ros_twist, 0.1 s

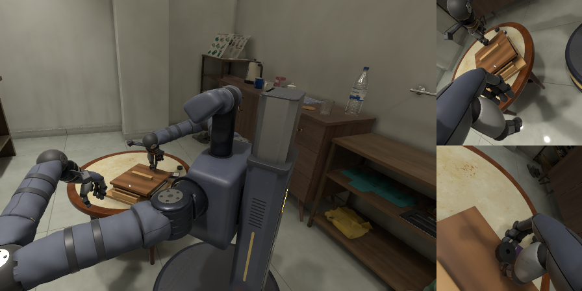R 544 -247 546, 0 0 -100, 47 -88 0, 27, tips 10 26 123, 25 68 125, 6 67 125, -10 43 56, -22 42 51. L 432 183 647, 0 0 -100, -10 99 0, 36, tips 15 -21 124, 21 -72 126, 4 -72 126, -12 -73 122, -28 -75 109. Base. Camera -225 621 1199, 38 -83 -41, -89 -45 9

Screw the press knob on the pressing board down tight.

right_twist: {linear: {x: -0.002, y: 0.003, z: -0.001}, angular: {x: 0.00, y: 0.00, z: -0.17}}
right_gripper: {position: 0.012}
right_thumb: {thumb_x: 0.017, thumb_y: 0.005, thumb_z: -0.002}
right_index: {index_x: -0.013, index_y: -0.005, index_z: -0.001}
right_middle: {middle_x: 0.000, middle_y: 0.000, middle_z: 0.000}
right_ring: {ring_x: 0.000, ring_y: 0.000, ring_z: 0.000}
right_little: {little_x: 0.000, little_y: 0.000, little_z: 0.000}
left_twist: {linear: {x: 0.000, y: 0.000, z: 0.000}, angular: {x: 0.00, y: 0.00, z: 0.00}}
left_gripper: {position: 0.036}
left_thumb: {thumb_x: 0.000, thumb_y: 0.000, thumb_z: 0.000}
left_index: {index_x: 0.000, index_y: 0.000, index_z: 0.000}
left_middle: {middle_x: 0.000, middle_y: 0.000, middle_z: 0.000}
left_ring: {ring_x: 0.000, ring_y: 0.000, ring_z: 0.000}
left_little: {little_x: 0.000, little_y: 0.000, little_z: 0.000}
cmd_vel: {linear: {x: 0.000, y: 0.000}, angular: {z: 0.00}}
